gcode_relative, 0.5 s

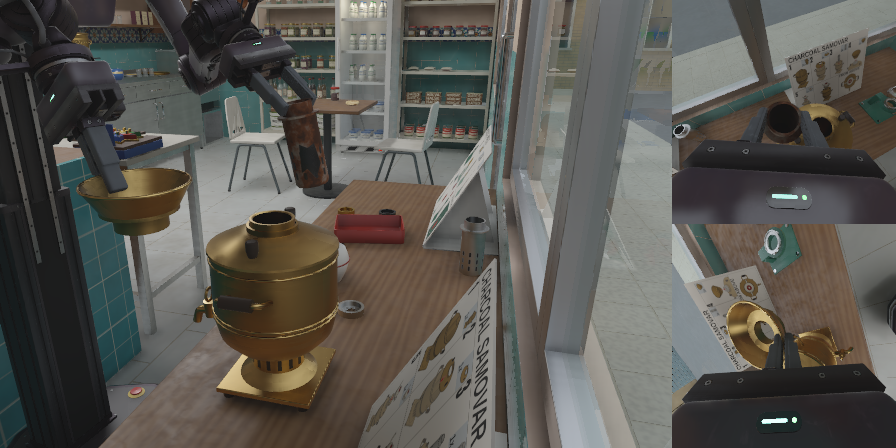R 516 -295 370, 48 -12 -87, -84 20 -50, 3. L 588 1 431, 78 -19 -60, -33 -93 -13, 47. Base. Camera 975 -694 522, -39 85 -34, 91 42 0

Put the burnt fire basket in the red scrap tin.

T1 G91 G1 X0.0 Y0.0 Z0.0 A0.0 B0.0 C0.0 S0.3
T2 G91 G1 X-13.4 Y114.5 Z-46.9 A0.6 B-0.7 C12.6 S37.7
